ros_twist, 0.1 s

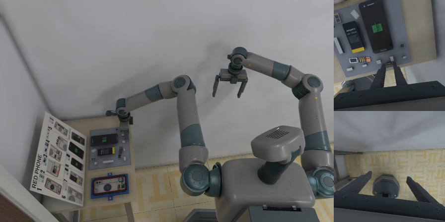R 618 23 289, 0 0 -100, 0 -100 0, 128. L 500 581 28, 0 0 -100, 100 8 0, 27. Base. Camera -321 378 1225, 65 -2 -76, 2 -100 4

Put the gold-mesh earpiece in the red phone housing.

right_twist: {linear: {x: 0.000, y: 0.000, z: 0.000}, angular: {x: 0.00, y: 0.00, z: 0.00}}
right_gripper: {position: 0.128}
left_twist: {linear: {x: 0.001, y: -0.001, z: -0.019}, angular: {x: 0.00, y: 0.00, z: 0.00}}
left_gripper: {position: 0.027}
cmd_vel: {linear: {x: 0.000, y: 0.000}, angular: {z: 0.00}}
